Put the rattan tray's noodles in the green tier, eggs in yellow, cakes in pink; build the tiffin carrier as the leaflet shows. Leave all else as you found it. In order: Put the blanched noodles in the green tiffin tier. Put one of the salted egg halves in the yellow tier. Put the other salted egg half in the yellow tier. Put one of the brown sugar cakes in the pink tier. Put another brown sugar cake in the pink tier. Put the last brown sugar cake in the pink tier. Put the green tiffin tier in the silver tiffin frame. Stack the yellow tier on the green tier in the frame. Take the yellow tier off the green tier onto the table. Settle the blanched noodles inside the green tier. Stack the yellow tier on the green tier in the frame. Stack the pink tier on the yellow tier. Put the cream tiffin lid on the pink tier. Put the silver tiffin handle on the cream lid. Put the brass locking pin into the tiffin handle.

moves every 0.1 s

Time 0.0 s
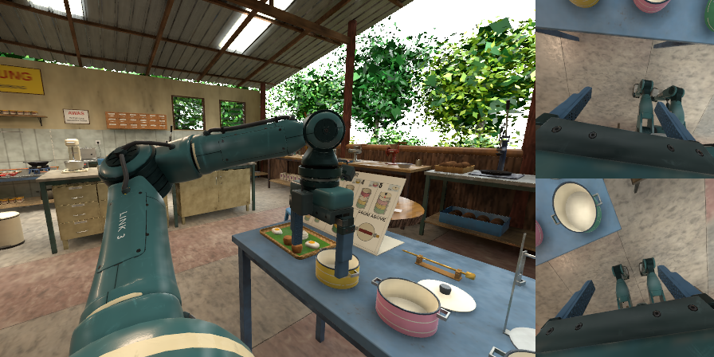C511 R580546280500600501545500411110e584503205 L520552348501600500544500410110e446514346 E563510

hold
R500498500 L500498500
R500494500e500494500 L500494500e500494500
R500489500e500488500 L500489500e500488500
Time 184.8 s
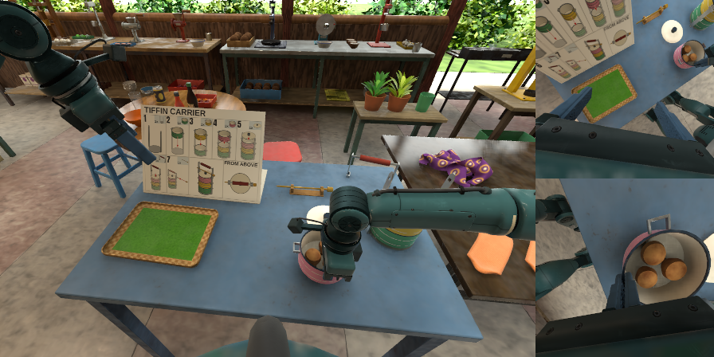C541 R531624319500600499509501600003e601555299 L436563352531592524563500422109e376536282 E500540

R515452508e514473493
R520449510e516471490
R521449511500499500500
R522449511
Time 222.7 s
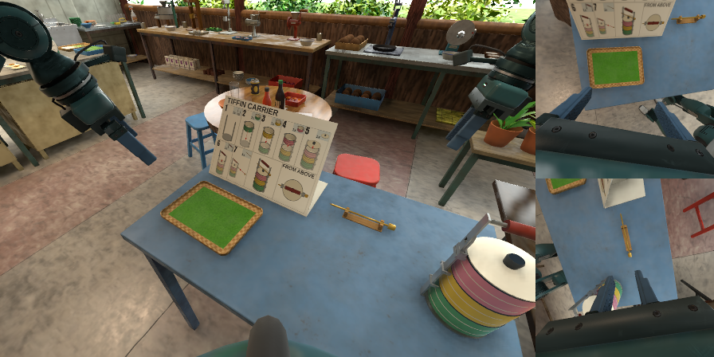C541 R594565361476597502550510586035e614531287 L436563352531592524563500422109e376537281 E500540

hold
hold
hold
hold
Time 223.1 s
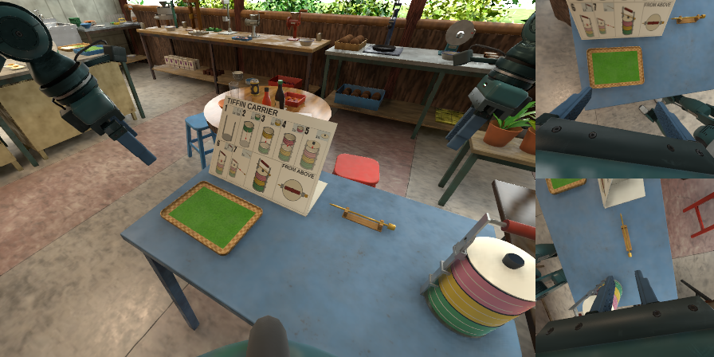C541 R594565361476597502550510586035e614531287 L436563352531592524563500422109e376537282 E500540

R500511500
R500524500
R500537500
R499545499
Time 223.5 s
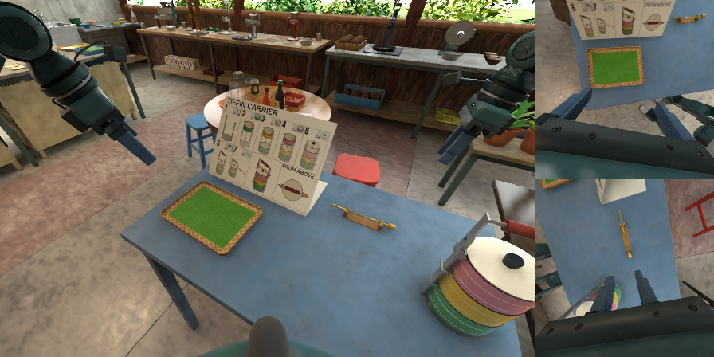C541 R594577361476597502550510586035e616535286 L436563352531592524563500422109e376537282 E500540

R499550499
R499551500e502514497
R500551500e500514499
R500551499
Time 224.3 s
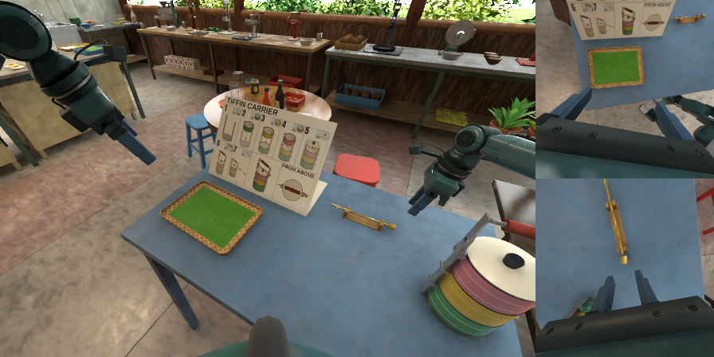C541 R593616361476597502550511586035e615549286 L436563352531592524563500422109e376537282 E500540

R500512500
R500504500
hold
hold
R500499500
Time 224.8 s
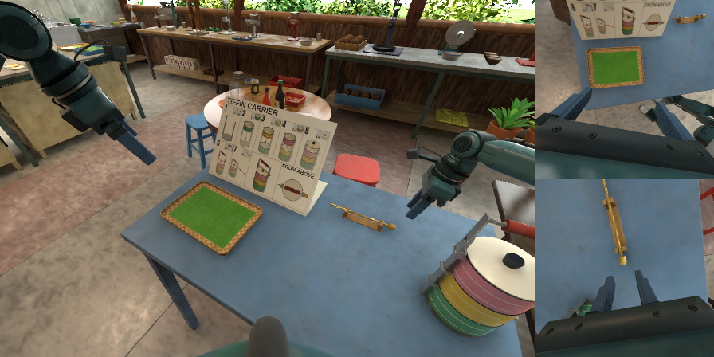C541 R593619361476597502550510586035e615551286 L436563352531592524563500422109e376537282 E500540

Re500490501
Re499483503
Re498482504
Re498485503
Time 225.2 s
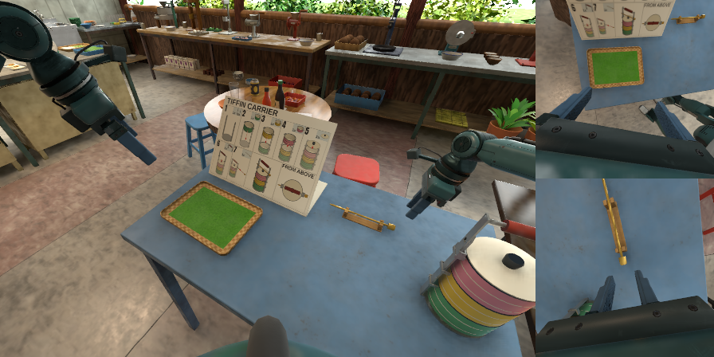C541 R593619361476597502550510586035e615546288 L436563352531592524563500422109e376537282 E500540

Re497485505
R500500501501499500500e496483505 Le500499500
R500499501e495483505
R500500500500500500500e494485506
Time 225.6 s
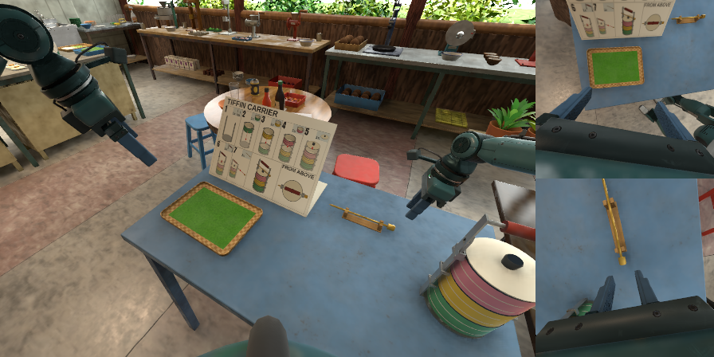C541 R593620361476597503549510587035e613539290 L436563352531592524563500422109e376537282 E500540

Re492483507
Re491483508
R500499500e491485507
Re491486506
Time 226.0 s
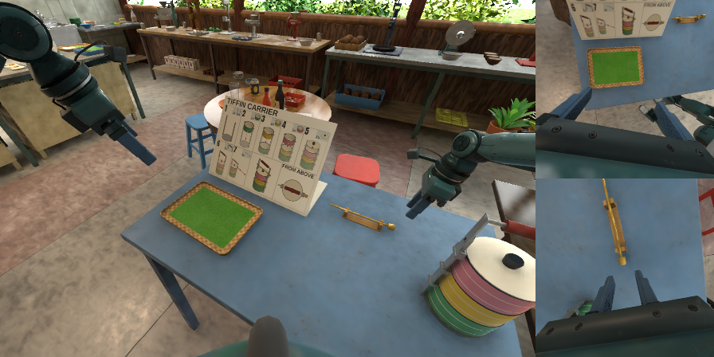C541 R593619361476597502550510586035e609532293 L436563352531592524563500422109e376537282 E500540

Re492489506
hold
hold
R497509500
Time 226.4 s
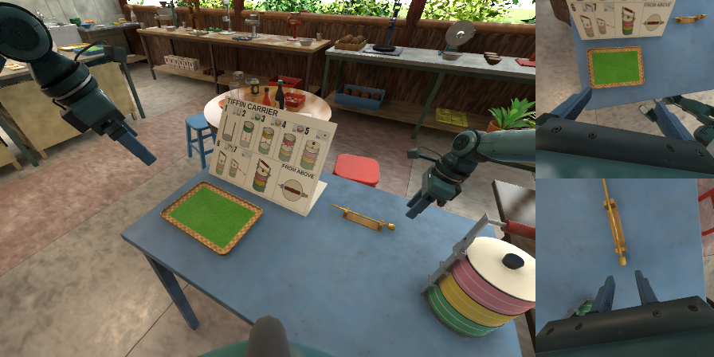C541 R593619361476597502550510586035e607529294 L436563352531592524563500422109e376537282 E500540

R494518499500499500500e501514502
R492525499e502522502
R492528499500499500500e501524502
R492527499e500522501
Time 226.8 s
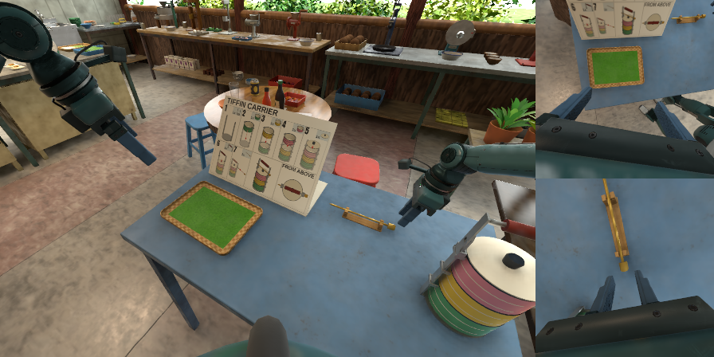C541 R590629360476597502548510587035e607537295 L436563352531592524563500422109e376537282 E500540

R493523500e499519502
R495520501e499518501 Le500502501
R496516501e499516500
R498509500
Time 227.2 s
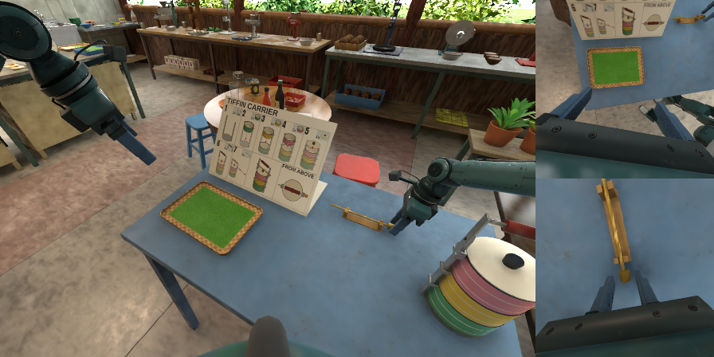C541 R588638361476597502548510587035e607545296 L436563352531592524563500422109e376537282 E500540

hold
hold
R500500500500499500464
hold
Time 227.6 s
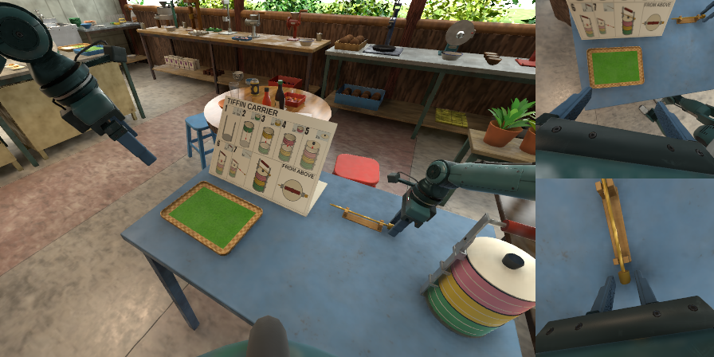C541 R588638361476597502547510587029e607546296 L436563352531592524563500422109e376537282 E500540

R500500500500500500500
hold
hold
hold
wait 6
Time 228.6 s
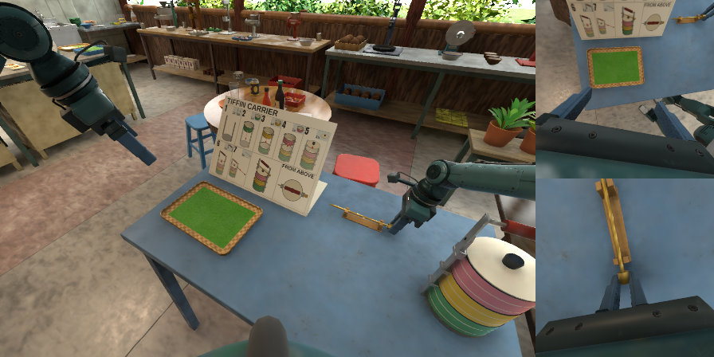C541 R588638361476597502548510587016e607546296 L436563352531592524563500422109e376537282 E500540

R499489500 L503501502500504500500
R499475499e510493492 L505501505500508499500
R497461498500496500500e514490486 L508501507501511498500
R496453497500491501500e512486488 L510501509501514498500
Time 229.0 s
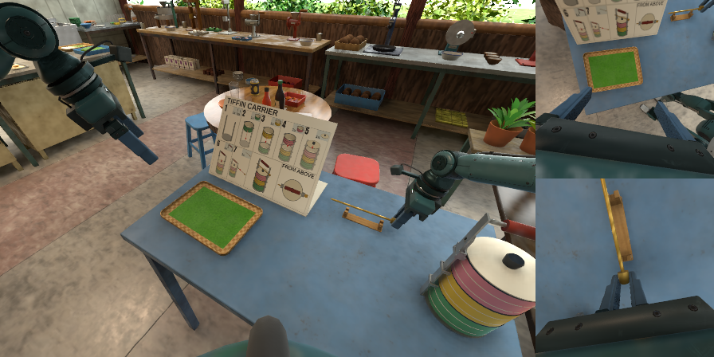C541 R587629360477597501546510588016e610543292 L438563354534592521554499416109e377538284 E500540

R494448496499488501500e507479492 L512502510501516498500
R492447495498487501500e503478496 L512502511501517498500
R487448498498486500500e498480500 L512503510500517498500
R483449501499485500500e494482504 L512502510500517498500
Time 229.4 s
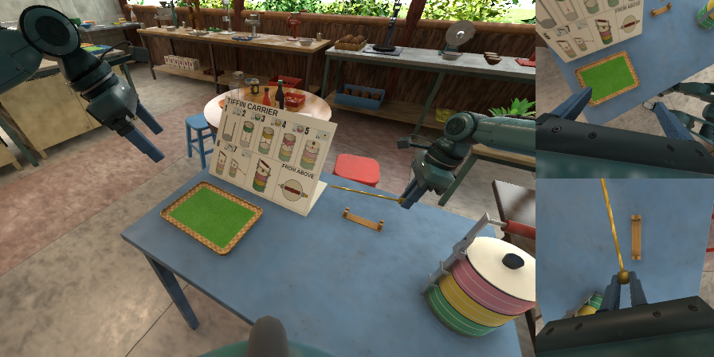C541 R584606358477597495528511595016e612534290 L444564358541590512532499405109e383539291 E500540

R478451505499485501500e487480511 L512502511501517498500
R474454508498485501500 L511502510501517498500
R472456511498485500500 L511502510501516497500
R471457512499486500500 L511502510501516497500
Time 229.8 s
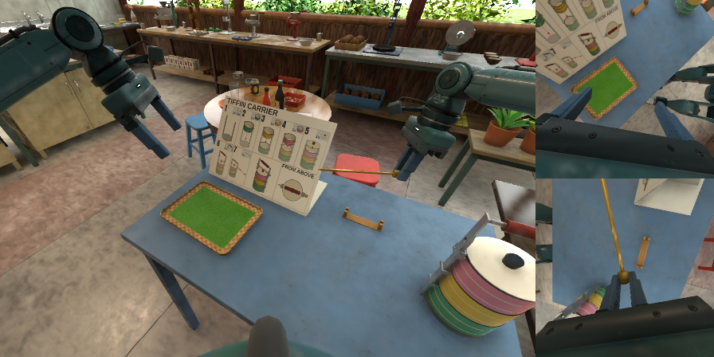C541 R573586361478597488505513599016e605526296 L449565363546589502507499400109e390539298 E500540

R471458512499487501500 L511502510501516498500e519496514
R473461511499487501500 L510502509501515499500
R479470509499490500500 L507502507501511499500
R485479506500493500500 L505501505500508499500
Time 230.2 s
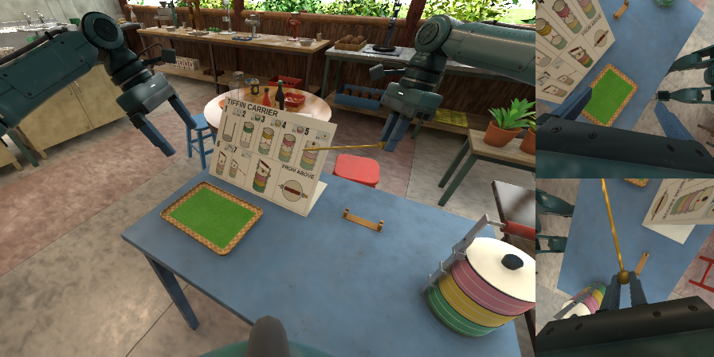C541 R562570366481597483487515598016e593521303 L453567367547588493485500401109e398539304 E500540

R492489503
hold
L500500500501500500500
R500500500
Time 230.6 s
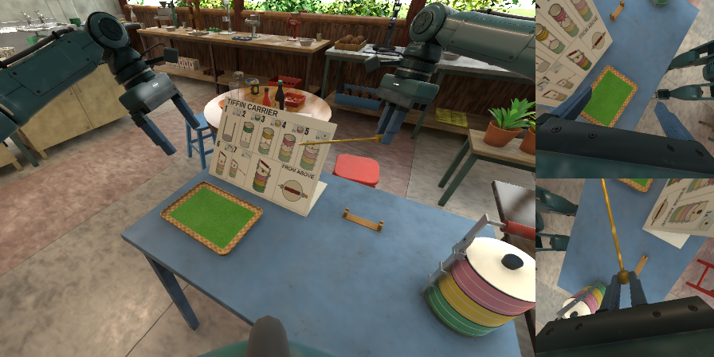C541 R560567367481597483484515598016e590520304 L454567367547588491481500402109e400539305 E500540

hold
B500500499
B500499498
B499497496
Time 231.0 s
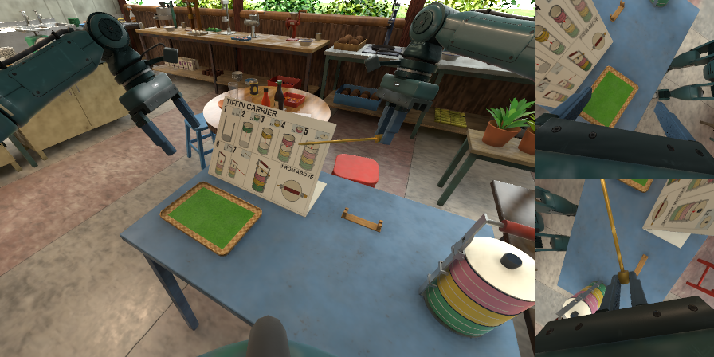C541 R560567367481597482484515598016e590520304 L454567367547588491481500402109e400539305 E500540

B499496495
B499496493
B499495492
B498494490
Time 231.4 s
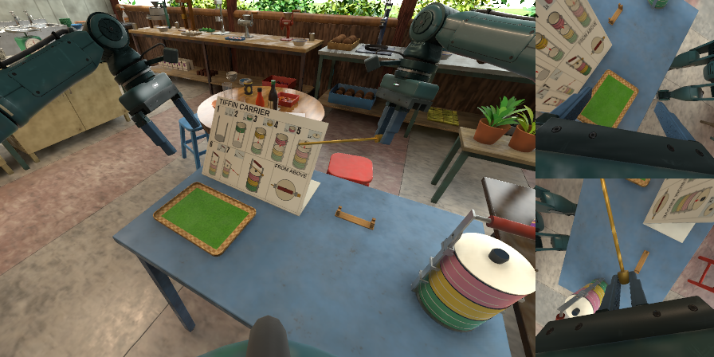C541 R560567367481597483484515598016e590520304 L454567367547588491481500402109e399539304 E500540

B498493489
B498493488
B498492487
B497492486
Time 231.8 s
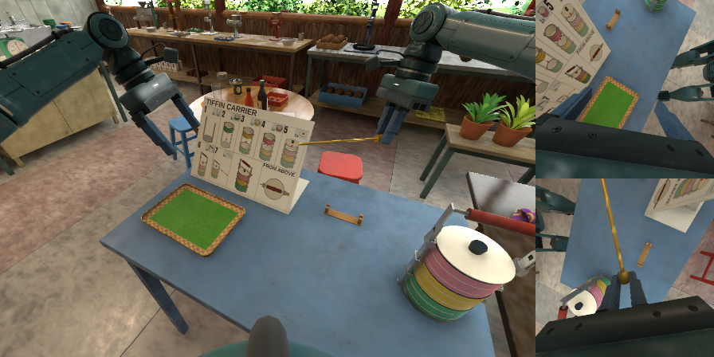C541 R560567367481597483484515598016e590520304 L454567367547588491481500402109e399539304 E500540

B497491485
B497491485
B498490484
L500500500 B498490483
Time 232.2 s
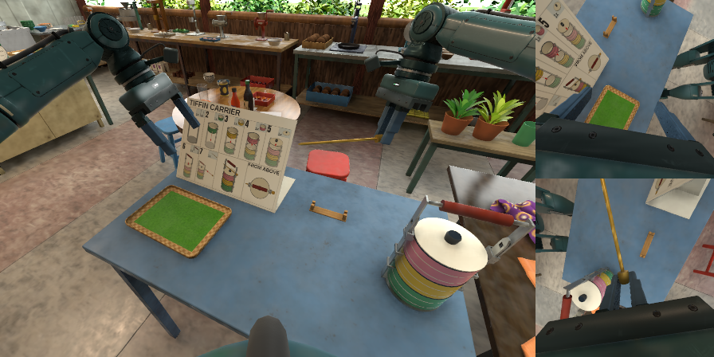C541 R560567367481597483484515598016e590520305 L454567367547588491481500402109e399539304 E500540

B497489483
B497489483
B497490483
B497490483
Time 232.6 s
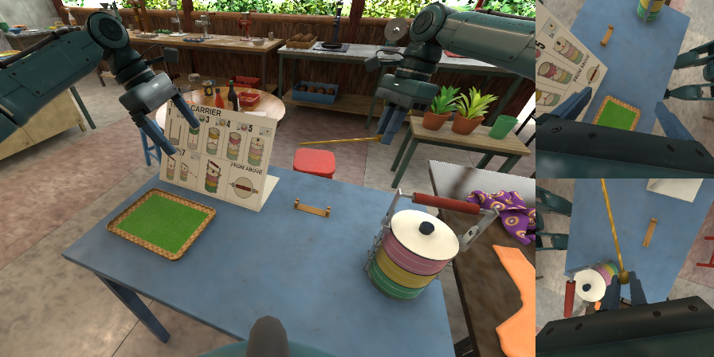C541 R560567367481597483484515598016e589520305 L454567367547588491481500402109e398539304 E500540

B497490484
B497490484
B497491484
B497491485
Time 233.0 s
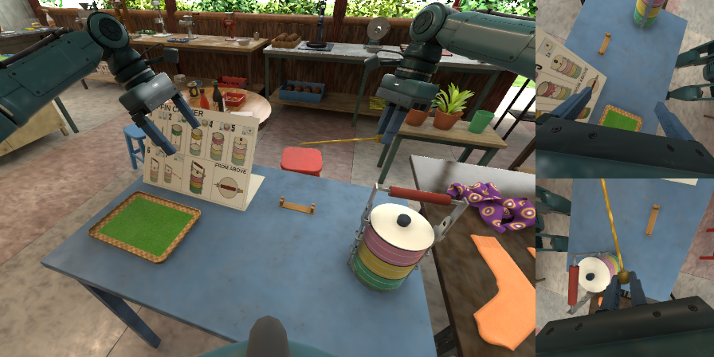C541 R560567367481597483484515598016e590520305 L453567367547588491481500402109e399539304 E500540

B498491486
B498492487
B498493488
B498494489
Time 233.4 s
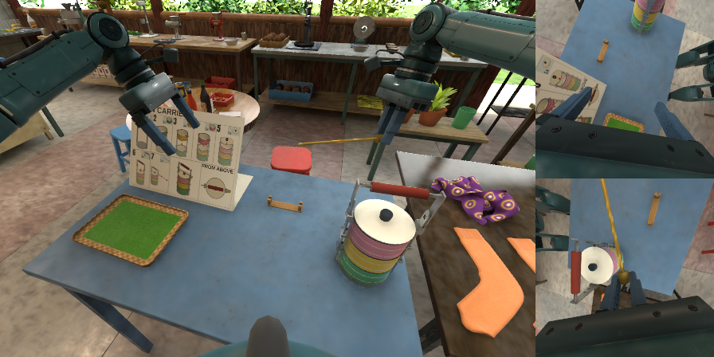C541 R560567367481597483484515598016e590520304 L454567367547588491481500402109e399539304 E500540

B498494491
B499495492
B499496493
B499497495
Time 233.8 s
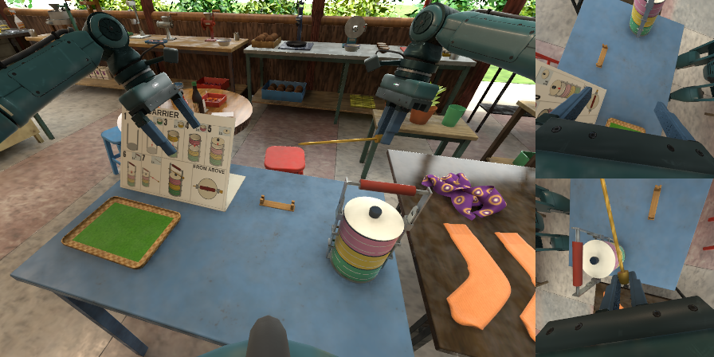C541 R560567367481597482484515598016e590520304 L453567367547588491481500402109e399539304 E500540

B499497496
hold
hold
hold
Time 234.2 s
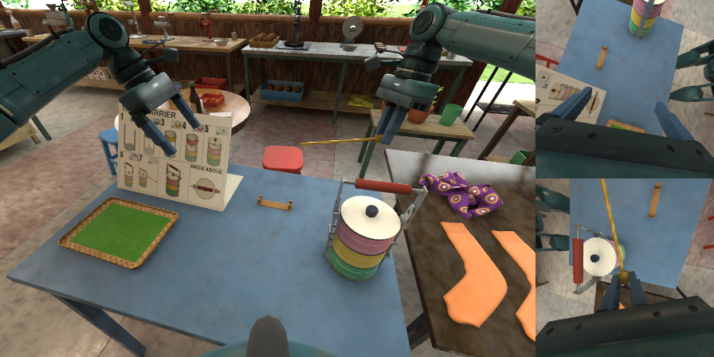C541 R560567367481597483484515598016e590520304 L454567367547588491481500402109e399539305 E500540

hold
hold
hold
hold
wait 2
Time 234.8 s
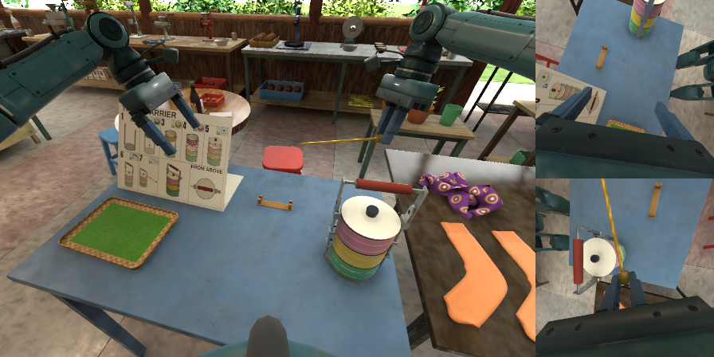C541 R560567367481597483484515598016e590520304 L454567367547588491481500402109e400539305 E500540

hold
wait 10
R510500494500501500500e509504494 L510500500
R521500487500502500500e521503485 L523500499500501500500
R533499480500504501500e531501479 L536499499501502501500
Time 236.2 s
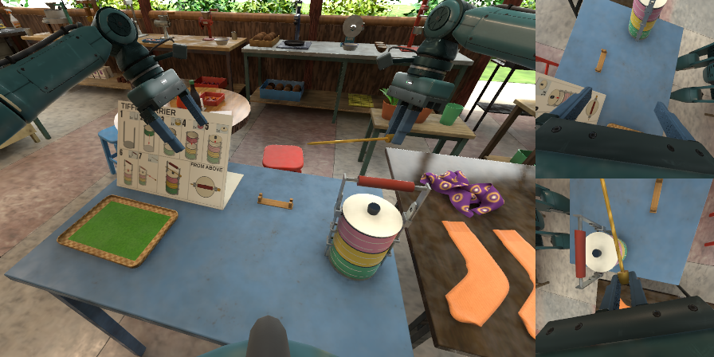C541 R566566363481597483486514598016e595519301 L460565367547588491480500402109e402538306 E500540

R540498476500504501500e535499474 L544499499503504501500
R544500473499504500500e535502471 L548501498505507500500
R545500473499505500500e533504468 L550501499506508500500
R545500472499505500500e530505468 L549501499506509501500
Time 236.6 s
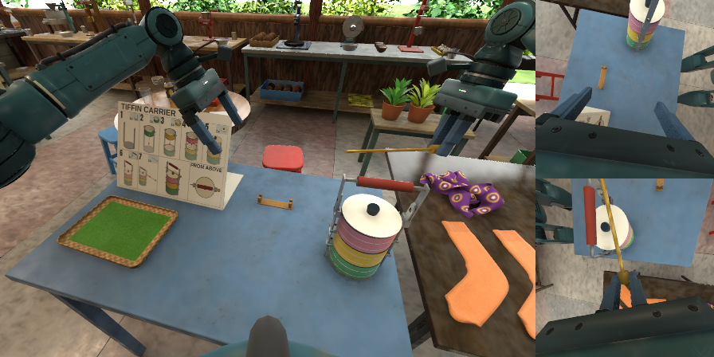C541 R585566352479597485494514599016e610520289 L481565366545589493470507405109e412537310 E500540

R546500472500505500500e527506468 L550500499507510501500
R546500472500505500500e524507469 L550500499507510501500
R545500472499504500500e521509469 L550500499507510501500
R545500473499504500500e517507472 L550500500507510501500
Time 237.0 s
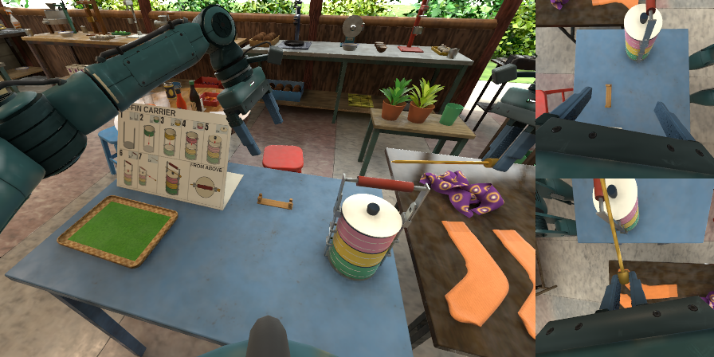C541 R605566340478597486500515599016e621523275 L503565366543590495456516412109e427535315 E500540

R545500473500505500500 L549500500507510501500
R545504473500505500500 L547500499507509500500
R543510473500505500500 L544499499507508500500
R538522477499506500500 L535500499505507500500
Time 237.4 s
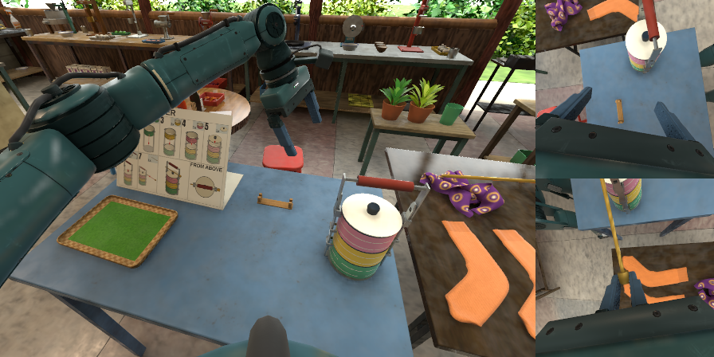C541 R624569328477596488508514599016e627528263 L522565365541591498444523421109e444533316 E500540

R531533482499507500500 L524500499503505500500
R519542488500506500500 L512500500502502500500
R509544494500505499500
R503537498500504499500
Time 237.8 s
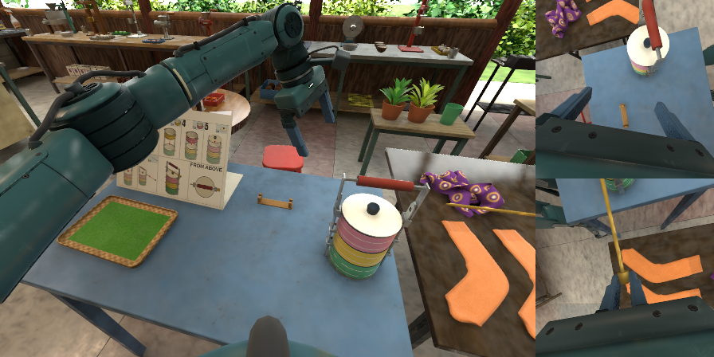C541 R631586324476596489517515597016e630535257 L527565365541591498442525423109e451533315 E500540

R501526499
R500513500
R500504500
hold
hold
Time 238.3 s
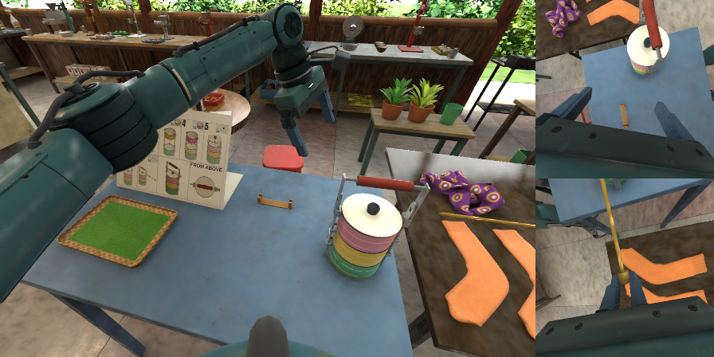C541 R632592324476597490518515597016e630536256 L527565365541591499442525423109e451533315 E500540

E491500
E467500
E437500
E414500
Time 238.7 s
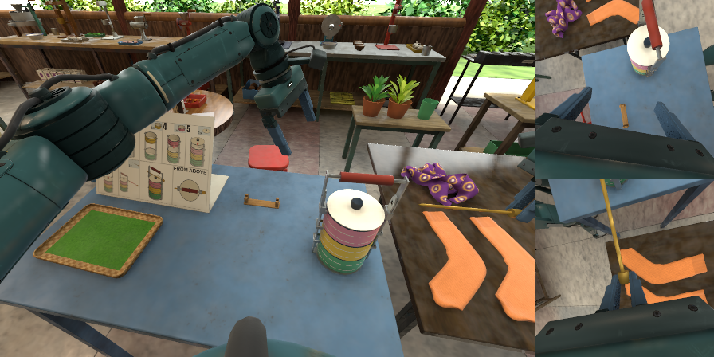C541 R621592339477597487507515599016e627536271 L512565367541591503451525417109e442533309 E494540

E411500
E431500
hold
hold
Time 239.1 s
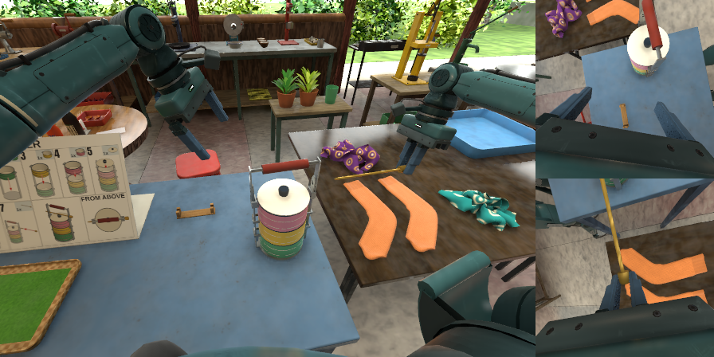C541 R581592372483597481475515596016e608536309 L469565365538591516479525405109e421533288 E475540

hold
hold
hold
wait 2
R492499497
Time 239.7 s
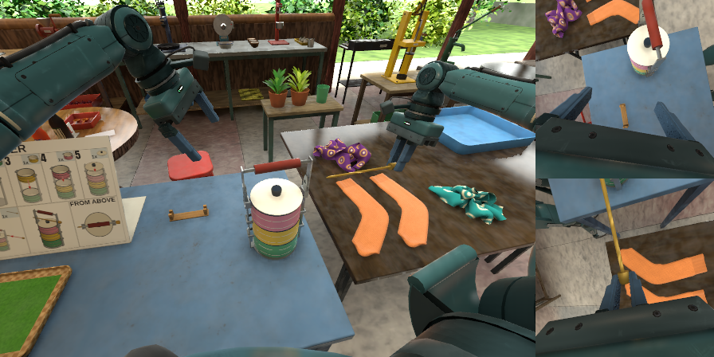C541 R578592374483597480473515595016e607536312 L467565364538591517481525405109e420533286 E474540

R484499494
R481499492e501497498
R484499493500501501500
R490498496
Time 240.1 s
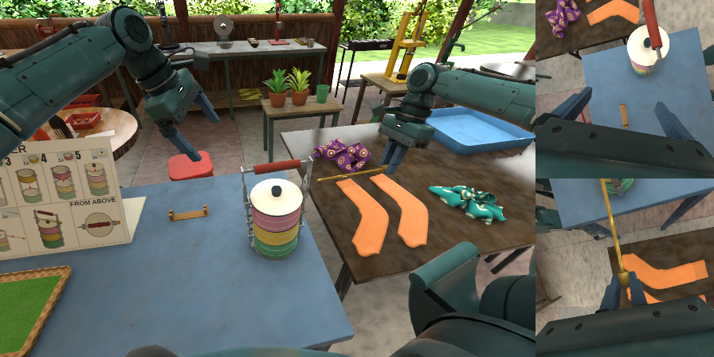C541 R572592371483597480474515595016e608536311 L467565364538591517481525405109e420533286 E474540

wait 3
R500500500
hold
hold
R495500499
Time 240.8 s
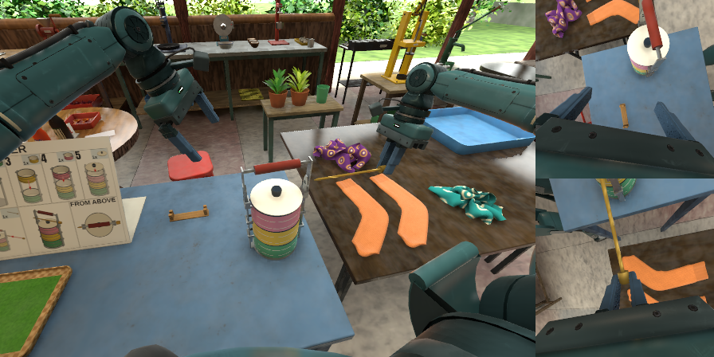C541 R571591370482596481474515596016e608536311 L467565364538591517481525405109e420533286 E474540

R490500498
R488500497
R489499497
R489499497
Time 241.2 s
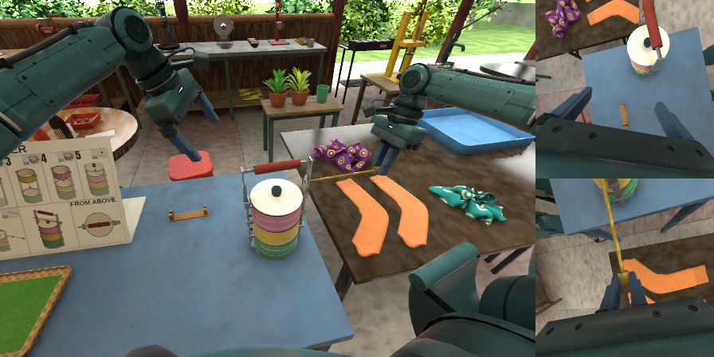C541 R566591369483597481474515595016e607536311 L467565364538591517481525405109e420533286 E474540

R490500498
R494500499499499500500
hold
R500500500500500500500
